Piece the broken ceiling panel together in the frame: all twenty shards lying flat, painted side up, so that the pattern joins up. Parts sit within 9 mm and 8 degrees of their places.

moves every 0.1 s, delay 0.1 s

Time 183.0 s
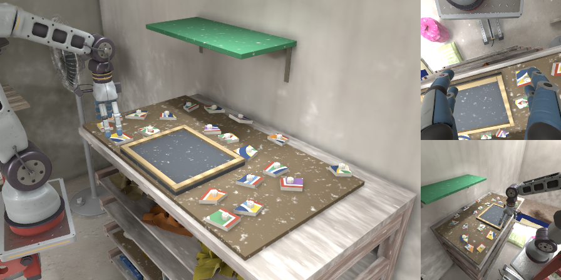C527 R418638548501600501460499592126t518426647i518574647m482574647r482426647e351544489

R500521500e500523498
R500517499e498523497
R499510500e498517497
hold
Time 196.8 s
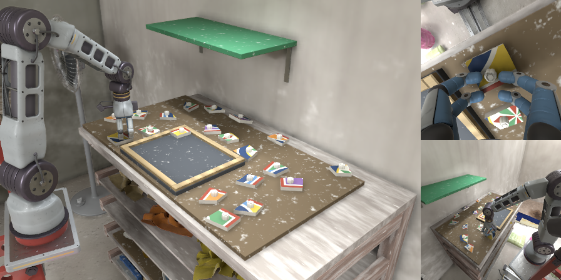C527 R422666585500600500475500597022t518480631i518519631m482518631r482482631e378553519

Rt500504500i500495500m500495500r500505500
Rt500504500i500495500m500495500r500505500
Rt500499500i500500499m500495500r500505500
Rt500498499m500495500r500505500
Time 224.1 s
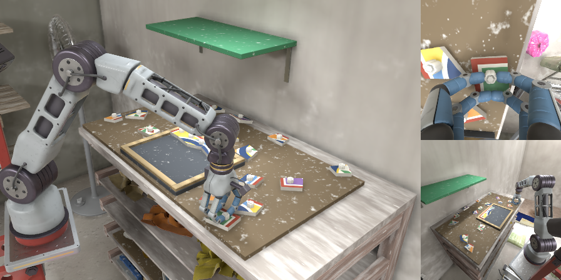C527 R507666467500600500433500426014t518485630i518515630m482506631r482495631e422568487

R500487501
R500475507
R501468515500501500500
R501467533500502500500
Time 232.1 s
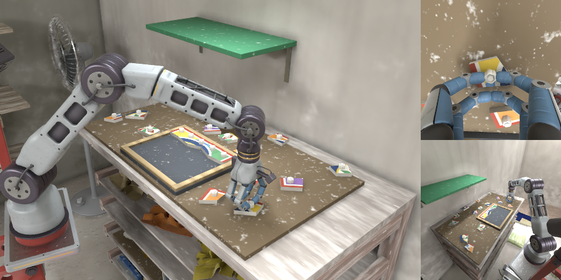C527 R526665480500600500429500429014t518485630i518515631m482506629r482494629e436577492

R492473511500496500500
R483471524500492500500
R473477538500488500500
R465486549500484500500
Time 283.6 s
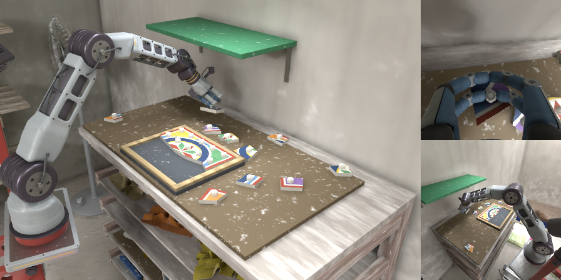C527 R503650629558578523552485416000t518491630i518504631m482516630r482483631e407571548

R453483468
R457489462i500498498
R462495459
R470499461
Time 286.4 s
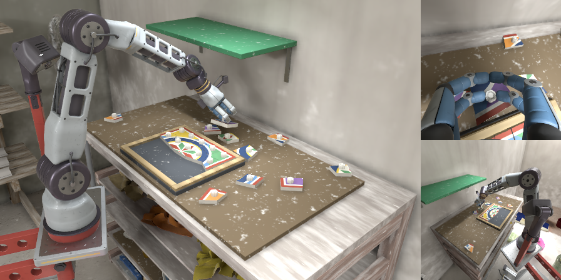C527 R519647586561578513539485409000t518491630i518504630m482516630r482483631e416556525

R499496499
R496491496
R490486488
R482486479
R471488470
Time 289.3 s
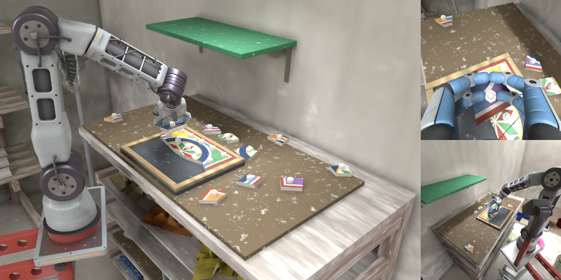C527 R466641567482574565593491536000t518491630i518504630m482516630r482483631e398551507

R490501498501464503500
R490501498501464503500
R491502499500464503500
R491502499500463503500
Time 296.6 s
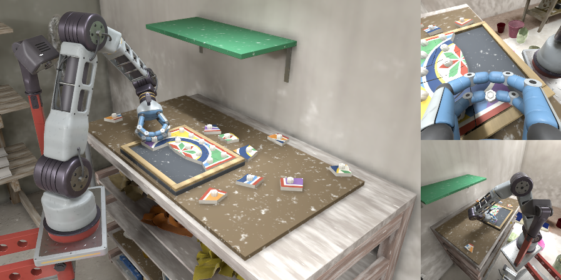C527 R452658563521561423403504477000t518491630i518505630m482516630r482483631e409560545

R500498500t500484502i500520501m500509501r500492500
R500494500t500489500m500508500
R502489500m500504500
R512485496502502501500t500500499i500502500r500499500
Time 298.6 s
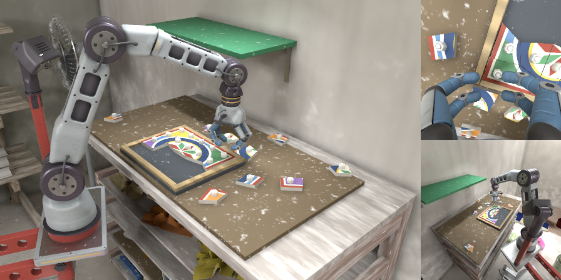C527 R518652538500600500414500551034t518475631i518525631m482525631r482475631e432560515

R513500498500501500500
R524498499502503499500
R535498498503506498500
R548499496505509496500
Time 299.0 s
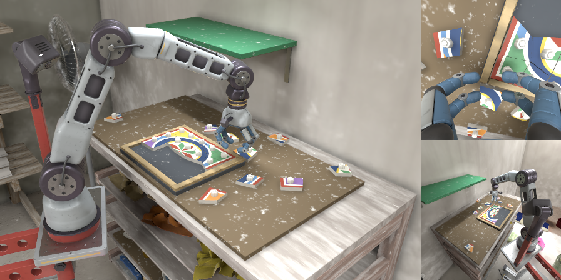C527 R525652537501600502416500554034t518475631i518525631m482525631r482475631e439563516

R557499495507511494500
R561499494509513493500
R561499494509515492500
R561499494508516491500
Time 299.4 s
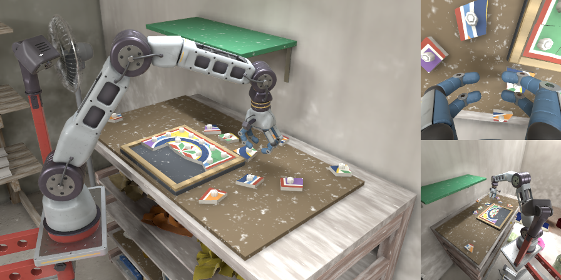C527 R548651535509599511425499566034t518475631i518525631m482525631r482475631e453571514

R560498494508516490500
R561498493508516490500
R561499493508516489500
R561500494507516489500
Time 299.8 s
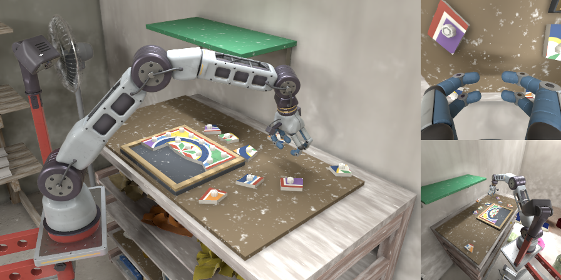C527 R573650532524595518442499581034t518475631i518525631m482525631r482475631e466582512

R560499494506515489500
R561502494505514489500
R559505494504514489500
R552511495503511491500
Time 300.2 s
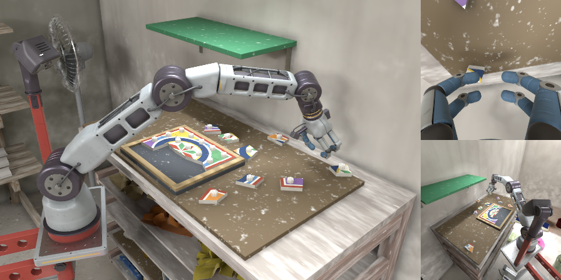C527 R598650530541589519460500591034t518475631i518525631m482525631r482475631e479599511

R541514497502508493500
R525516498501505496500
R512513499
R504507500
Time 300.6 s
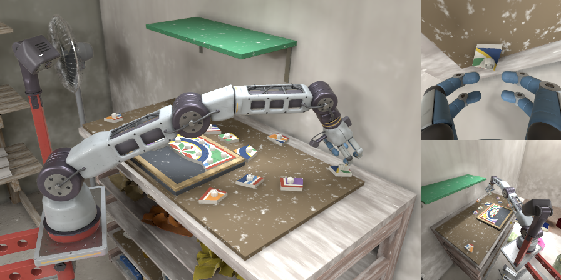C527 R612656528550585516469500595034t518475631i518525631m482525631r482475631e488614511

R502504500500500499500
hold
hold
R500504500t500503500i500498500m500498500r500502500
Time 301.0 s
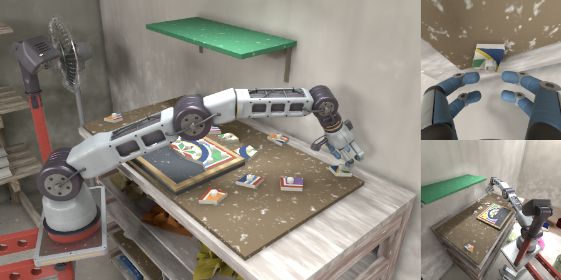C527 R613657528550585516469500595034t518475631i518525631m482525631r482475631e488614511

R500509500t500506500i500495500m500495500r500505500
R500512501i500495500r500505500
R500511501i500495500m500495500r500505500
R500508501t500502500i500495500m500495500r500505500
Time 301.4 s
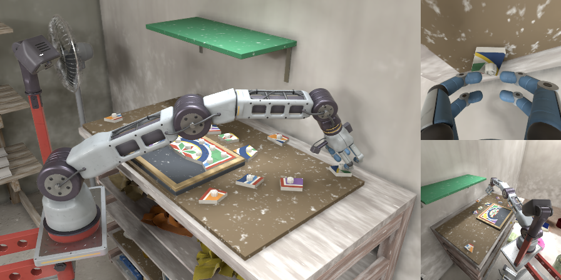C527 R613661528550585516469500595024t518481631i518521631m482521631r482479631e487613511

R500505500i500495500m500495500r500505500
R500502500t500502500i500495500m500495500r500505500
Rt500503500i500495500m500495500r500505500
Rt500501500i500499500m500495500r500505500
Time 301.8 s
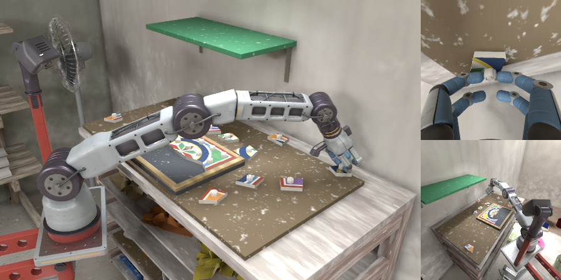C527 R613662528551585516469500595018t518482631i518516631m482515631r482485631e487613511

Rt500499499m500495500r500505500
Rm500495500r500505500
Ri500500499m500495500r500505500
Rm500495500r500505500
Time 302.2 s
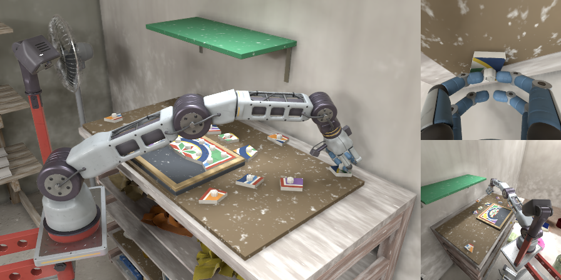C527 R613662528550585516469500595018t518481630i518516631m482510631r482490631e487613511

Rm500495500r500505500
Rt500506499i500493497m500495497r500505497
Rt500510497i500487494m500490493r500510493
Rt500513494i500483490m500486489r500514489
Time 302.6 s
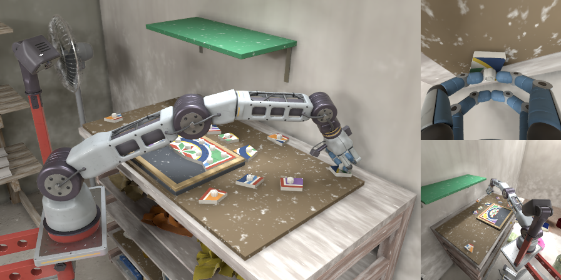C527 R613662528550585516469500595016t518483630i518515630m482506631r482494631e487613511

Ri500483491
Rm500486491r500514491
R500497500i500482491
R500491500
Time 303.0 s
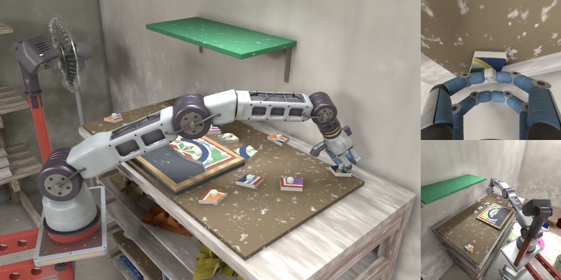C527 R613662528550585516469500595014t518485630i518514631m482506630r482494630e487613511

R492486501500499500500
R478483503500497500500
R461482506500493500500
R448484508500489500500
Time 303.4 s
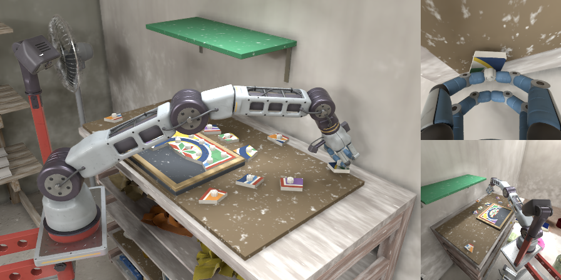C527 R607657529550585518467500594014t518484630i518514631m482506630r482494630e480599511

R441485508500487500500
R437482508500490501500
R436481508500494501500
R435482509
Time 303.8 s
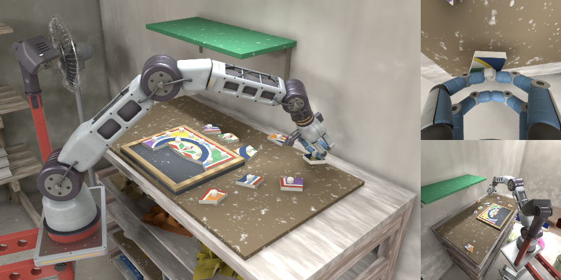C527 R584650533548585524454500589014t518484630i518514631m482506630r482494630e459576510

R439488508
R446495507
R458501505
R472504504
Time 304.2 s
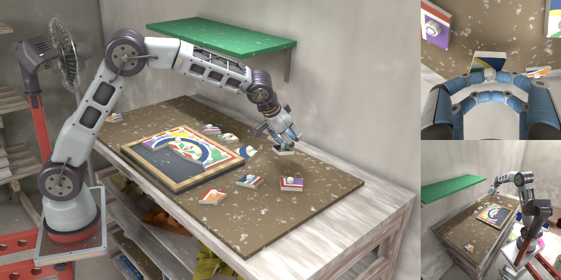C527 R560646536548584525453501588014t518484630i518514631m482506630r482494630e440563510

R485504502
R494503501
hold
R501501500500500501500
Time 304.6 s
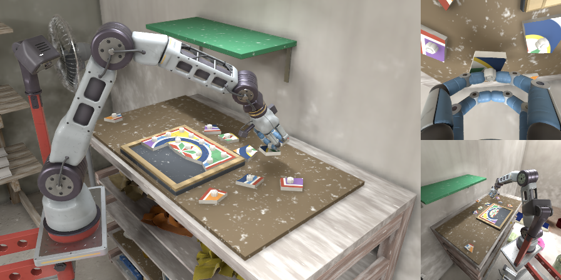C527 R555647537547585525453500588014t518484630i518514631m482506630r482494630e438562511

hold
R500500500
hold
hold
B496498503
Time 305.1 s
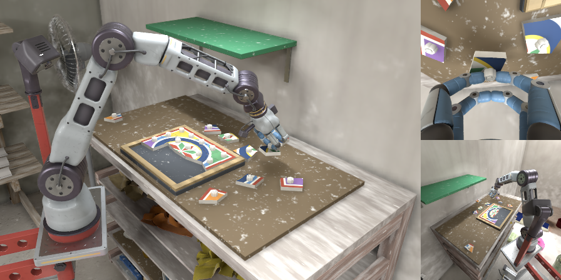C527 R555647537546585525453500588014t518484630i518514631m482506630r482494630e438562511

B486493514
B471487530
B458481543
B452479548
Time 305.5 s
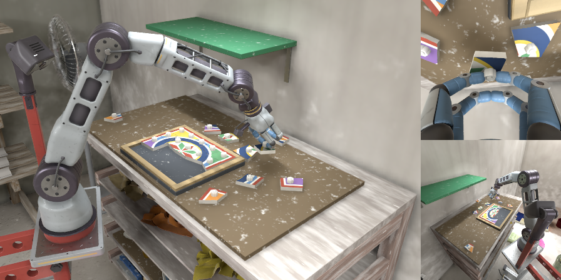C527 R545648545545585527448500585014t518484630i518514631m482506630r482494630e428562513

B454483545
B465489535
B482494518
hold
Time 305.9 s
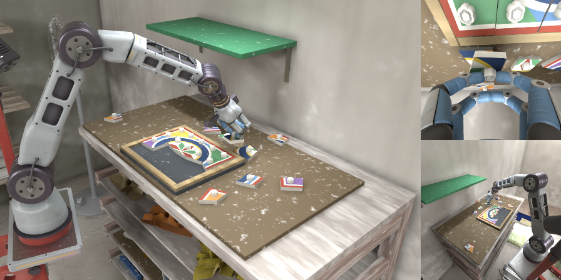C527 R523647560542585532439500579014t518484630i518514631m482506630r482494630e411562515

hold
hold
hold
hold
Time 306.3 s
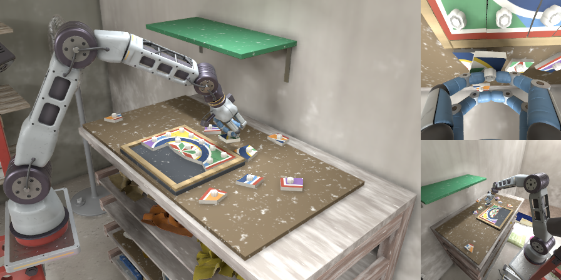C527 R523647560542585532439500579014t518484630i518514631m482506630r482494630e412562515

R495498500
R488497500
R474497499500499500500
R463499499500497500500
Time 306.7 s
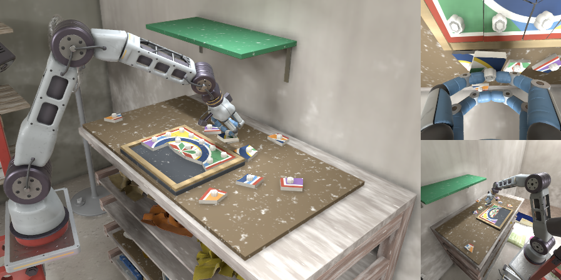C527 R518647560541585533438500579014t518484630i518514631m482506630r482494630e408560514

R449498498500495500500
R441499498500494500500
R436499498500493500500
R436501499500493501500
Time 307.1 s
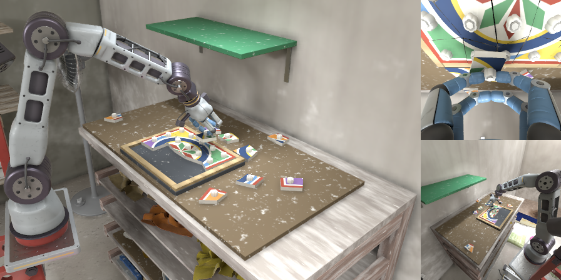C527 R495646560540585536432500574014t518484630i518514631m482506630r482494630e390554509

R436502499500493501500
R438505498500493501500
R446511498500494501500
R458516499500496501500
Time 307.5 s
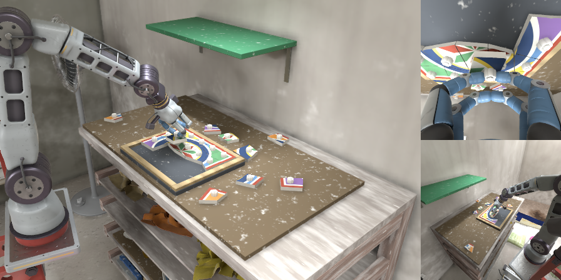C527 R471649559536585539426500567014t518484630i518514631m482506630r482494630e372551504

R474516500
R488513499
R497508500499499500500
hold
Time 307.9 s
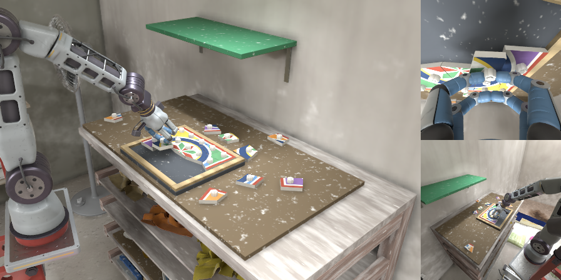C527 R464654559535585540425500566014t518484630i518514631m482506630r482494630e369551503

R500500500
hold
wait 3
R501500501
hold
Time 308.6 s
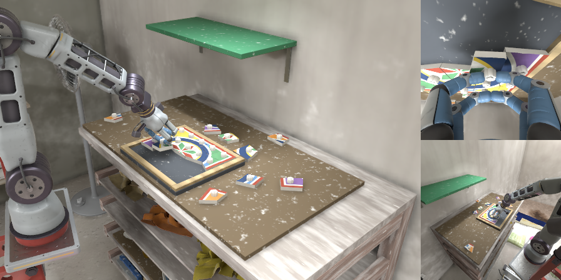C527 R464654559535585539425501566014t518484630i518514631m482506630r482494630e369551503

hold
R500499500
hold
hold
R500504500501499500500
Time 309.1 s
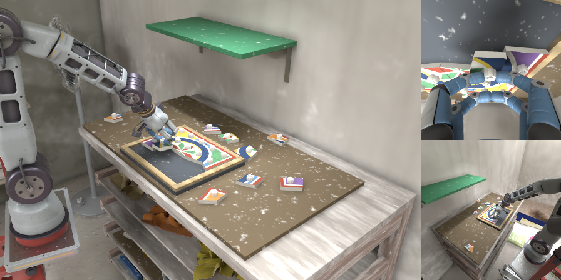C527 R464654559535585539425501566014t518484630i518514631m482506630r482494630e369551503

R500508500501498500500
R500510500500498501500
R500509501
R500507502
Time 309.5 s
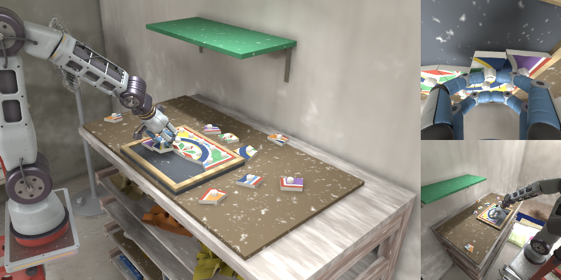C527 R464657560533585541423500564014t518484630i518514631m482506630r482494630e372551504

R500505502
hold
hold
R500500500
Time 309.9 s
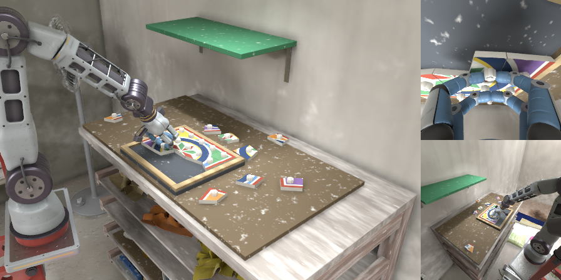C527 R464659560533585540423500564014t518484630i518514631m482506630r482494630e373551504

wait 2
Rt500506498i500490495m500492496r500508496
R500499500t500500501i500499500m500499500r500501500
Rt500499500i500501500m500501500r500499500
R500498500
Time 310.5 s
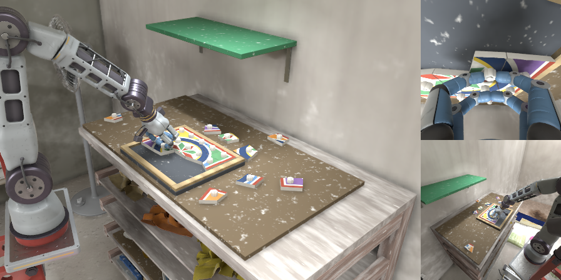C527 R464659560533585540423500564016t518483632i518515632m482506630r482494630e372551504

R500494500t500499498i500500499m500501499r500499499
R502488501t500499499i500501499m500501499r500499499
R510482504500502500500t500495500i500504500m500505500r500495500
R521479509499505500500t500493501i500508500m500512501r500488501
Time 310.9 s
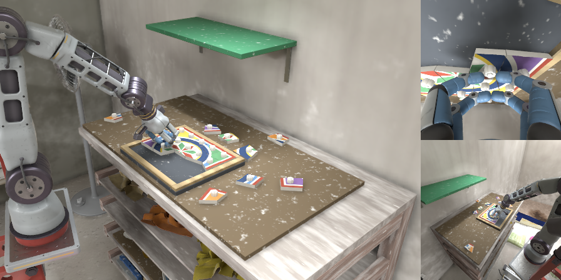C527 R465655560533585540423500564018t518482630i518516631m482508630r482492630e371551504

R536484516498509502500t500491502i500510500m500516501r500484501
R548492521497514503500t500494501i500507499
R554503523497517503500t500498500i500503499m500508500r500492500
R554508523497519503500t500501499
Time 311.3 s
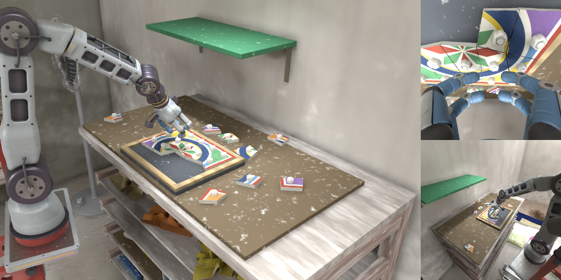C527 R480650567536587533433500575036t518473632i518525631m482523631r482477631e385553511

R554512522497521504500t500502499
R554513522497521504500
R554512522497520504500
R553510522498519504500
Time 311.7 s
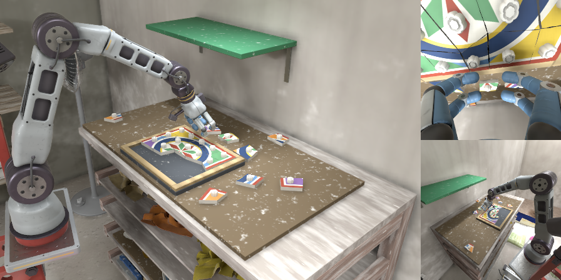C527 R502655575538591519456500590034t518475631i518525630m482525631r482475631e406561523

R547506519499515503500
R539504516499511502500
R527503511499506500500
R517504508500503500500
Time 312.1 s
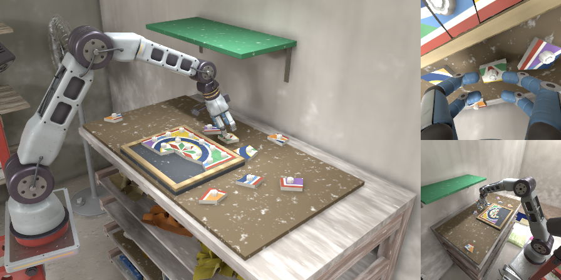C527 R520657582536593509474500597034t518475631i518525630m482525631r482475631e420571532

hold
R503501501
R500500500
hold
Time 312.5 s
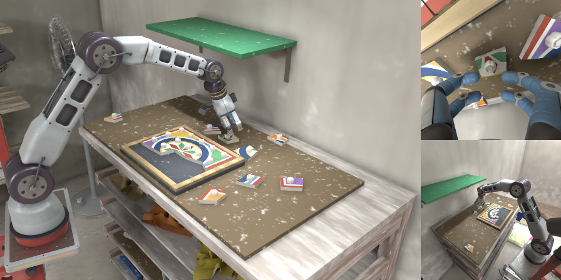C527 R523658583536593509476500597034t518475631i518525630m482525631r482475631e422572533

hold
R500505500t500504500i500497500m500497500r500504500
R500510500t500505500i500495500m500495500r500505500
R500513500m500495500r500505500
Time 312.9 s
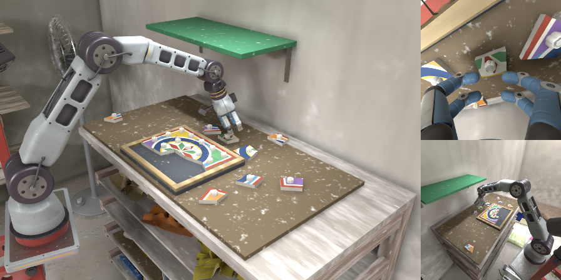C527 R523659584536593509476500597031t518477631i518524630m482524631r482477631e422573533

R500512500t500503500i500495500m500495500r500505500
R500509500t500502500i500496500m500495500r500505500
R500506500t500502500i500496500m500495500r500505500
Rt500503500i500496500m500495500r500505500
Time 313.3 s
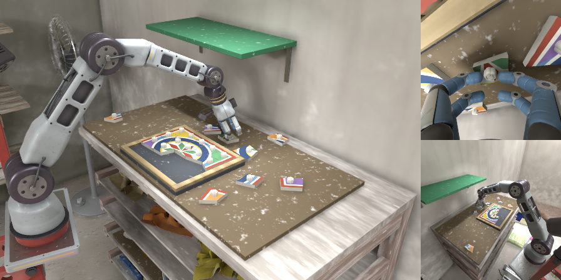C527 R523663584536593509475500597022t518481631i518519630m482518631r482483631e423573534

Rt500503500i500496500m500495500r500505500
Rt500504500i500496500m500495500r500505500
Rt500499500i500501500m500495500r500505500
Ri500501500m500495500r500505500
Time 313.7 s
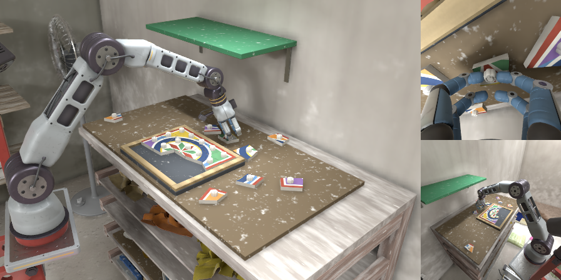C527 R523664584536593509475500597016t518483631i518516631m482512631r482488631e423573534

Rm500495500r500505500
Rm500495500r500505500
Rt500504499i500497499m500498499r500502499
Rt500508497i500491496m500493495r500507495
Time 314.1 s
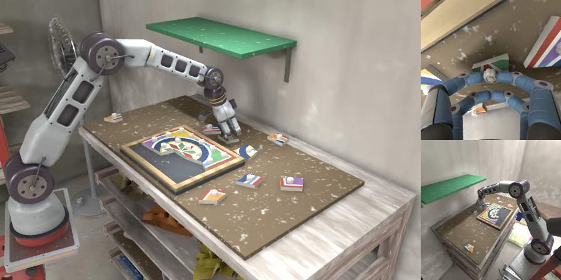C527 R523664584536593509475500597019t518482631i518517631m482507631r482493631e423573534

Rt500512495i500485492m500487491r500513491
Rt500511494i500484491m500486490r500514490
Rt500511494i500483491m500486491r500514491
hold
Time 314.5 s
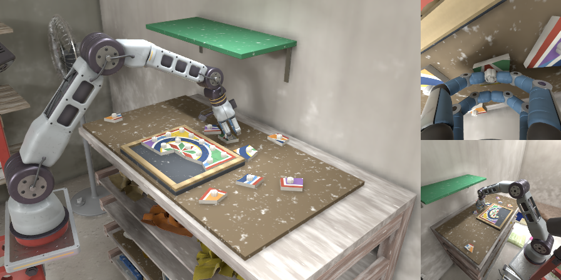C527 R523664584536593509475500597014t518486630i518516630m482506629r482494629e423573534

R500497500
R500491500
R497482497
R490474492
